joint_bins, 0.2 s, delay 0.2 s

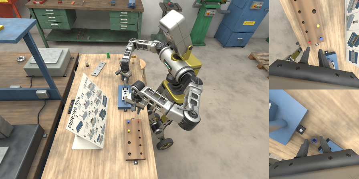R joints 63 58 -76 122 74 -90 27, 360 -219 23, 0 0 -100, 57 -82 0, 37. L joints 101 52 -89 108 99 -97 101, 419 219 176, 0 1 -100, 70 -71 0, 29. Torso joints 418. Base. Camera 631 694 921, -26 -64 -73, -95 32 5

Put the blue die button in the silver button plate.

128 128 128 128 128 128 128 1 128 128 128 128 128 128 128 66 128 128 128 128
